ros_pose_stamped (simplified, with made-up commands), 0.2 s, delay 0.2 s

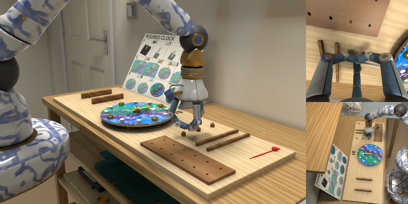R 501 -196 43, -2 1 -100, 35 94 1, 5, tips 0 -10 131, 9 5 131, -9 5 132. Base. Camera -52 -783 355, 57 78 -28, 81 -59 -1
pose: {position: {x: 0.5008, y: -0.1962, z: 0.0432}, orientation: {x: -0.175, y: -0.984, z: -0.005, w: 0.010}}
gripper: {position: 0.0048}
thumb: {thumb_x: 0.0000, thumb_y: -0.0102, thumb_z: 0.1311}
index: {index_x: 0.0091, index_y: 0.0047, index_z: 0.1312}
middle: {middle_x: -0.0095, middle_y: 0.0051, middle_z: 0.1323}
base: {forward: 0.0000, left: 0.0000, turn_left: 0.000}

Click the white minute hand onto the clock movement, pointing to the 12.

pose: {position: {x: 0.5655, y: -0.1447, z: 0.0450}, orientation: {x: -0.423, y: -0.905, z: -0.002, w: 0.042}}
gripper: {position: 0.0000}
thumb: {thumb_x: 0.0000, thumb_y: -0.0062, thumb_z: 0.1281}
index: {index_x: 0.0009, index_y: 0.0029, index_z: 0.1261}
middle: {middle_x: 0.0004, middle_y: -0.0021, middle_z: 0.1233}
base: {forward: 0.0000, left: 0.0001, turn_left: 0.000}
